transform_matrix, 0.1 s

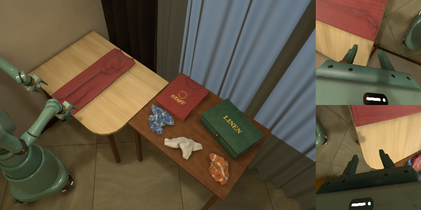R 437 -209 146, 42 1 -91, 91 4 42, 62. L 430 117 146, 39 1 -92, -92 -2 -39, 61. Base. Camera 146 -1187 1615, 41 34 -84, 66 -75 2
right matrix: -0.038 0.908 0.416 0.437 0.999 0.039 0.006 -0.209 -0.011 0.416 -0.909 0.146; gripper: 0.062
left matrix: 0.018 -0.920 0.391 0.430 -1.000 -0.018 0.005 0.117 0.002 -0.391 -0.921 0.146; gripper: 0.061
base: 0.000 0.000 0.000

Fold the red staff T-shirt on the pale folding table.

right matrix: -0.012 0.893 0.451 0.437 1.000 0.012 0.003 -0.191 -0.003 0.451 -0.893 0.144; gripper: 0.065
left matrix: 0.009 -0.897 0.441 0.436 -1.000 -0.010 0.002 0.117 0.002 -0.441 -0.897 0.145; gripper: 0.064
